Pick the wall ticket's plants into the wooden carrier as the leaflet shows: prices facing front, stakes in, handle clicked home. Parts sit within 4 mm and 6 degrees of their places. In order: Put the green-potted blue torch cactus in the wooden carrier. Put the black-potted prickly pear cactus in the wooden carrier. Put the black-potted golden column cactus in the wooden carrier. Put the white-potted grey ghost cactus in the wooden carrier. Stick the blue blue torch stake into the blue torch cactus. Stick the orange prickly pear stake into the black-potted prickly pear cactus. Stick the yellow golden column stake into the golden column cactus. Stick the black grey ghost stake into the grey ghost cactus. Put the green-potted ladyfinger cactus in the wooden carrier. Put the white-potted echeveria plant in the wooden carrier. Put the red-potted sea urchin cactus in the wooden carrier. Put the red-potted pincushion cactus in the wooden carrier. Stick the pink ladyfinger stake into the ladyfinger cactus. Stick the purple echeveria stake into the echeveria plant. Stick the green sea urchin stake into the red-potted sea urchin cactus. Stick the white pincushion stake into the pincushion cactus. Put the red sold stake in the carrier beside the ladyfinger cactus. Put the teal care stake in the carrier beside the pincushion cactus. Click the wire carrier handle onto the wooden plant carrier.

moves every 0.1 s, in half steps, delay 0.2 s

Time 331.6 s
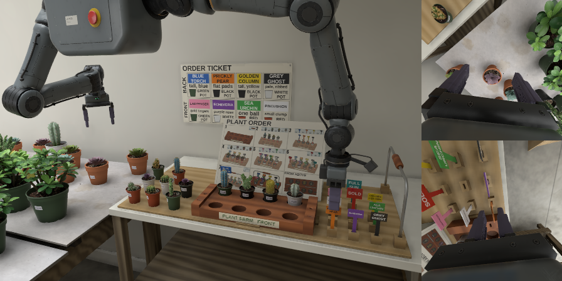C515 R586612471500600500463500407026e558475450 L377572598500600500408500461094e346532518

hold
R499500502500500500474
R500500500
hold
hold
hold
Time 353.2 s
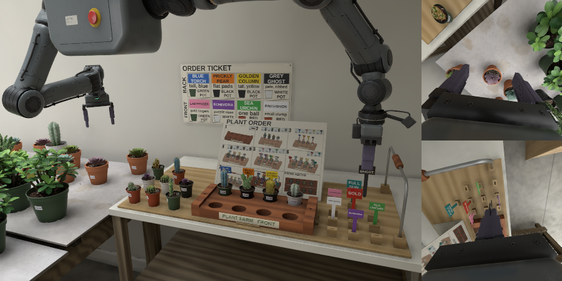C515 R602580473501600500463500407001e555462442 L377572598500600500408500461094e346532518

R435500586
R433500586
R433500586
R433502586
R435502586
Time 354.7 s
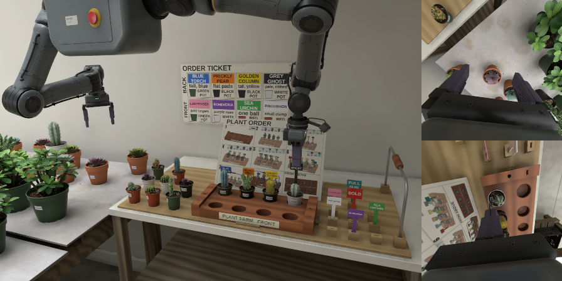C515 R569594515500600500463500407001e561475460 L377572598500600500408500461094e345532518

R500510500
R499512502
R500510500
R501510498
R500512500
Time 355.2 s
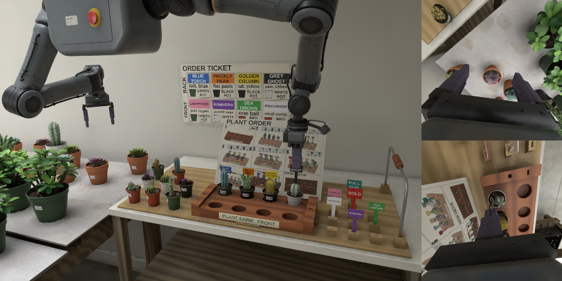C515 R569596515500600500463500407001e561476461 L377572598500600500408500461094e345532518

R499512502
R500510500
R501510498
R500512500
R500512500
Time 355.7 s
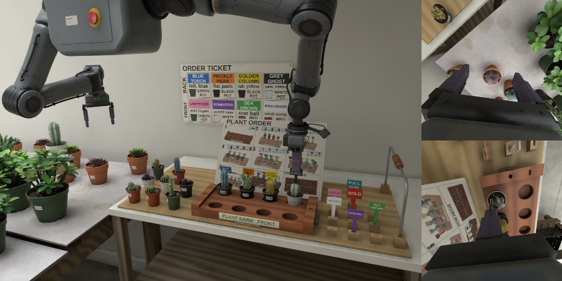C515 R569599515500600500463500407001e561477462 L377572598500600500408500461094e345532518

R500510500
R500510500
R499512502
R500510500
R500506500
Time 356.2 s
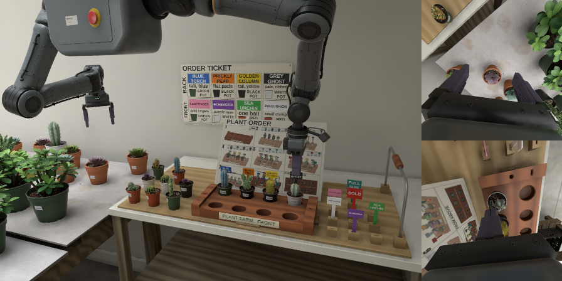C515 R569603515500600500463500407001e561479463 L377572598500600500408500461094e345532518

hold
hold
R500500500500500500510
R500500500500500500508
hold
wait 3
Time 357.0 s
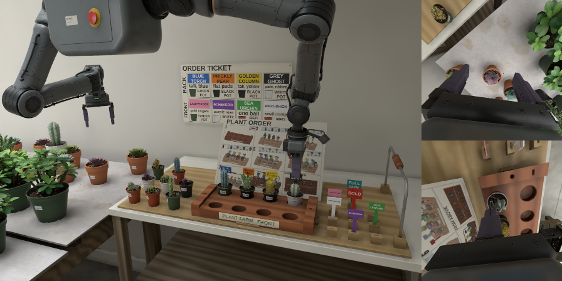C515 R569603515500600500463500407006e561480464 L377572598500600500408500461094e345532518

R500498500
R497484503
R488470508500500500540
R464468522502506501540
R434476539503514503540
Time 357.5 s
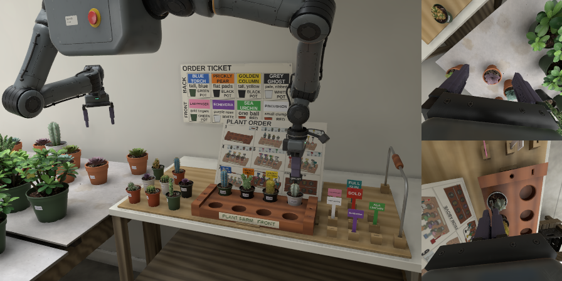C515 R568602515500600500463500407008e561479463 L377572598500600500408500461094e345532518

R417488550503520503540
R410496556503522503540
R408500557505522504540
R408500555505522504540
R410500556505522504527e497530546
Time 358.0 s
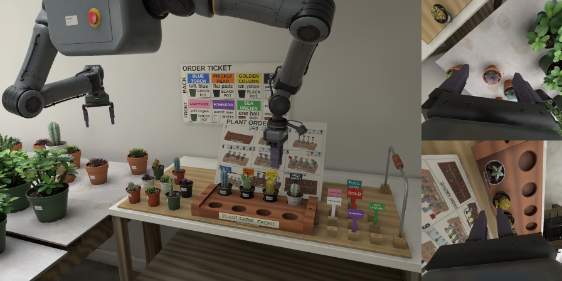C515 R548597527498600504449502414038e561482468 L377572598500600500408500461094e345532518

R409500557505522504500e495532552
R409500557505522504500e492536555
R408500555505524504500e487540557
R408500555505524504500e482542559
R410500556505522504500e476542562
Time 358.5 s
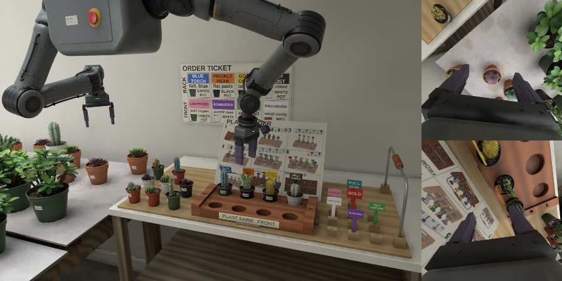C515 R523597543496600509431504427072e559492482 L377572598500600500408500461094e345532518

R410500556505522504500e471544564
R410500556505522504500e466544566
R408500555505522504500e461544569
R410498556506522502500e455542568
R410500556506522502500e448542568
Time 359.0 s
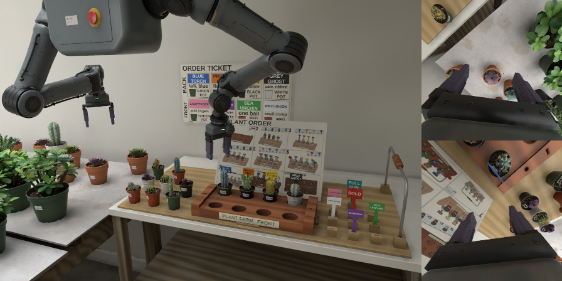C515 R500597557495599514418504443072e553502496 L377572598500600500408500461094e345532518

R410500556505524504500e442540568
R408500555505524504500e436536566
R410498556505522504500
R410498556505522504500
R410500556505522504500
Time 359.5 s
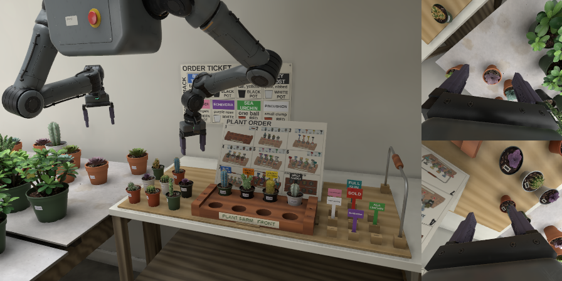C515 R473596574496598520407503465072e534515518 L377572598500600500408500461094e345532518

R408500555506522502500
R410500556506522502500e416518551
R414502551505522504500e421510545
R424504548505520504500
R443510536504512501500
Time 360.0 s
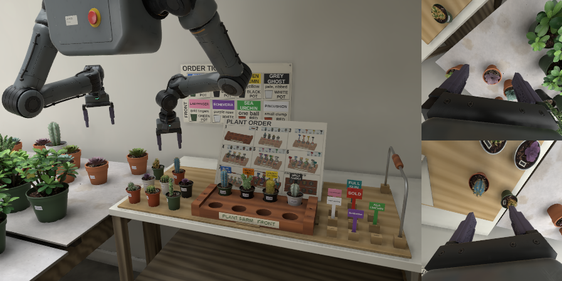C515 R448597590497597526401501486072e512521532 L377572598500600500408500461094e345532518

R467516519
R486512508
hold
hold
hold
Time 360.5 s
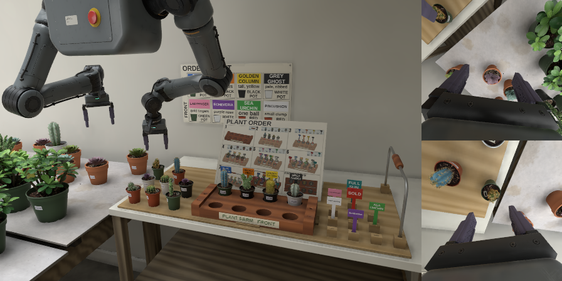C515 R437599596499596527400500493072e502521536 L377572598500600500408500461094e346532518

R500518500
R500538500
R498562499
R498576499e484504502
R499572497e481504504
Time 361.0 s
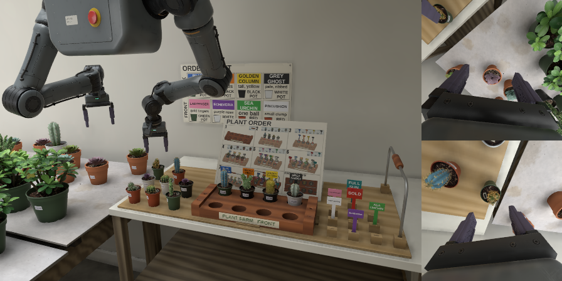C515 R437605596498596527400500493072e501522536 L377572598500600500408500461094e346532518

R500558500e480504501
R500546500
R500532500
R500518500
hold
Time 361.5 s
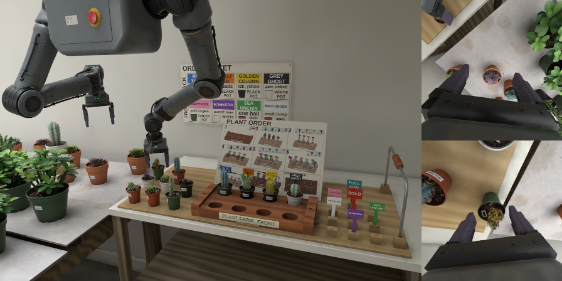C515 R436621596499596527400501493072e497523536 L377572598500600500408500461094e345532518

hold
R500500500500500500480
hold
hold
hold
hold
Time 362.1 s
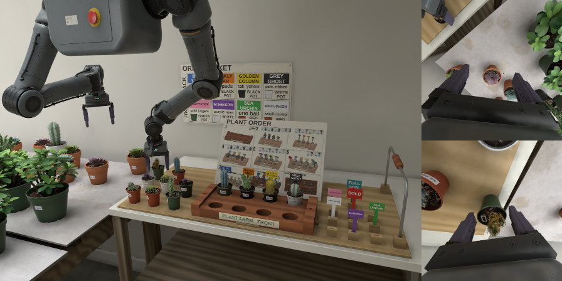C515 R437623596498596528400500493067e496523536 L377572598500600500408500461094e346532518

hold
R500496500
R500480500
R500460500
R500436500
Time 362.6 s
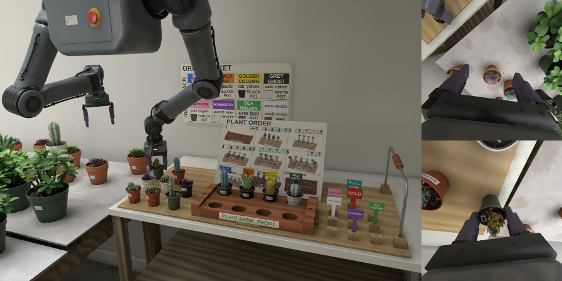C515 R436622596498596528400500493056e497523536 L377572598500600500408500461094e346532518

R500422500e526490504
R501434503
R501454503
R500476500
hold
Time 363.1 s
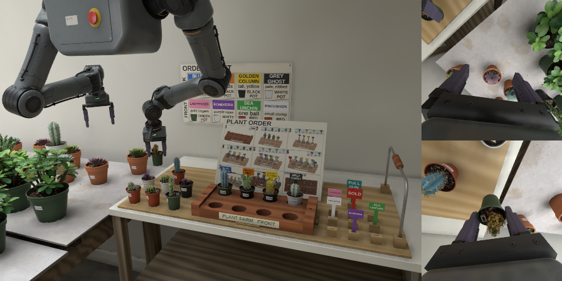C515 R437605596498596528400500493056e502522536 L377572598500600500408500461094e346532518

hold
hold
hold
R504486491
R510474478500498500500
R526474454500490500500
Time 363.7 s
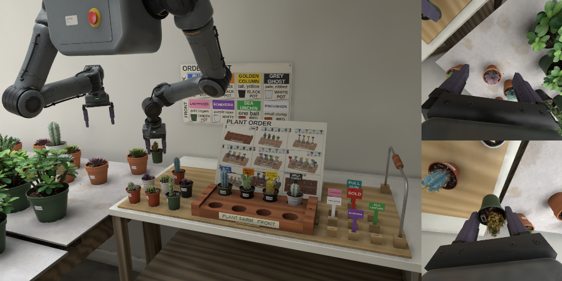C515 R437603596498596528400500493056e503522536 L377572598500600500408500461094e345532518

R537478433500480500500
R545488416500472500500e578492459
R547496411498468499500e583484457
R548500409498466499500e583480450
R546502408499466502500e581474445
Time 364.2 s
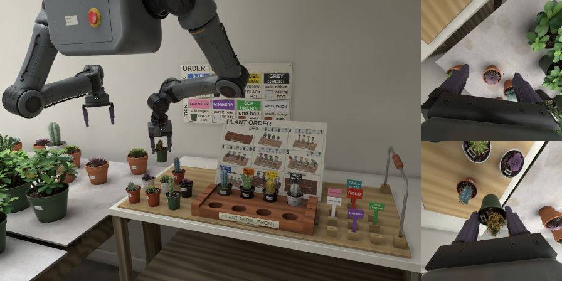C515 R445598579494596527403501476056e516522528 L377572598500600500408500461094e346532518

R550500410499466502500e580468441
R553500411500466500500e577462438
R556500414500466500500
R560500416500466500500
R565500420500466500500
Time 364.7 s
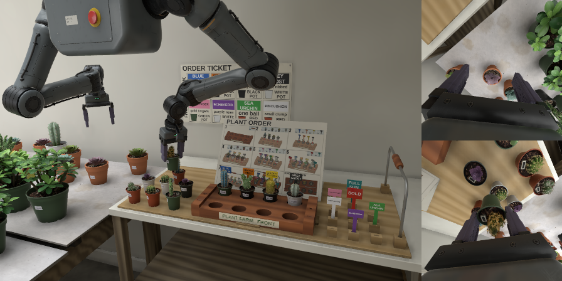C515 R459598554485596524416500446056e538514512 L377572598500600500408500461094e346532517

R567502421500464500500
R570500424500464500500e549442422
R573500427500466500500e543438422
R573502427500466500500
R574506425499466502500
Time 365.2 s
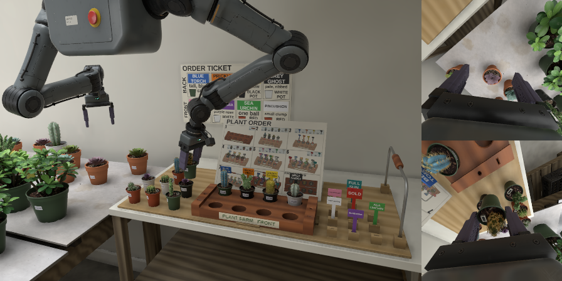C515 R480598530478596517441501419056e557497486 L377572598500600500408500461094e346532518

R570522430500470500500
R562540438500476500500
R542558456498486499500
R524564477
R507554492500498500500e493524519
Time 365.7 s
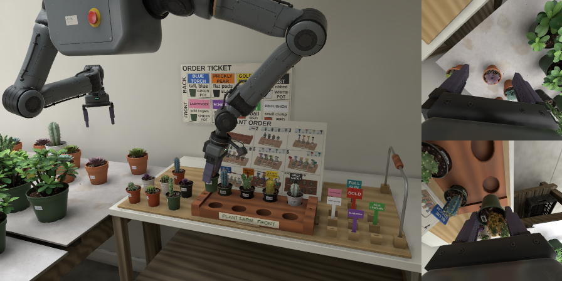C515 R497606513474596510462500408056e560488470 L377572598500600500408500461094e346532518

R503540497e495520519
R502530501e494518515
R500528500e493518512
R500528500
R500524500
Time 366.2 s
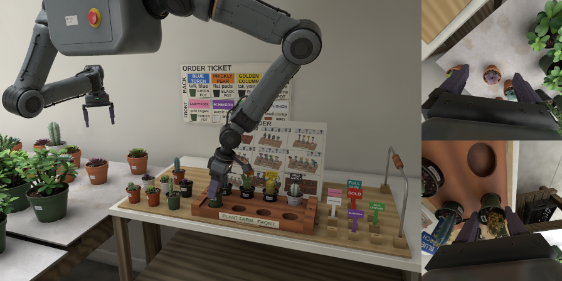C515 R498618512474596510463500407056e558494475 L377572598500600500408500461094e345532518

R500512500
R500504500
hold
hold
R500500500500500500515
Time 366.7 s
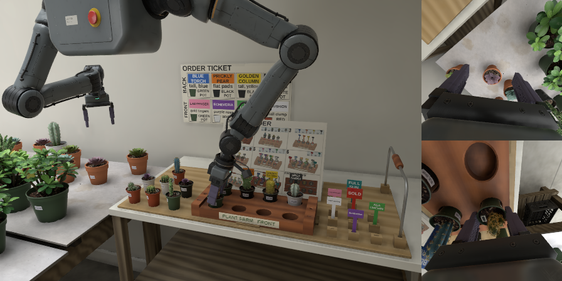C515 R498621512474596510463500407056e557497476 L377572598500600500408500461094e346532518

hold
hold
hold
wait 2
R500496500
R500482500
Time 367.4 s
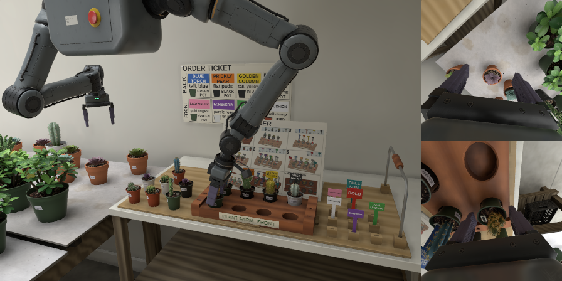C515 R498621512474596510463500407071e557497476 L377572598500600500408500461094e346532518

R500462500
R497436503
R489418511
R465424529
R440440545e505502543
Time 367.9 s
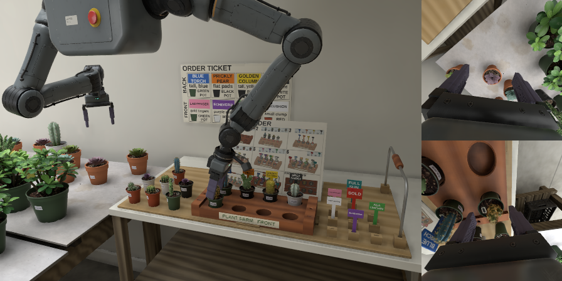C515 R498613512474596510463500407071e559492472 L377572598500600500408500461094e346532518

R421464560500502500500e495528575
R417486565e484546592
R414498563e472554601
R415500566
R415498566500502500500
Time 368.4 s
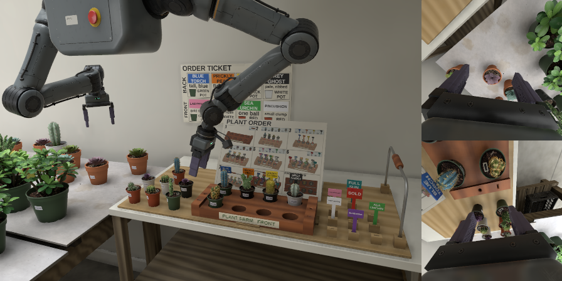C515 R482599525475596511462500408071e558494485 L377572598500600500408500461094e345532518

R415500566
R414500563e439540592
R416500564e432532589
R417500565500502500500e428530582
R416500564e425526574
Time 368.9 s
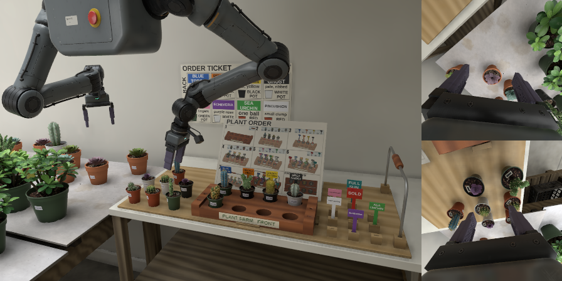C515 R458599543475596511461500408071e544508512 L377572598500600500408500461094e345532518

R419498561e424522565
R427498556e428516554
R446500541e444510539
R464500527e463504524
R484500513
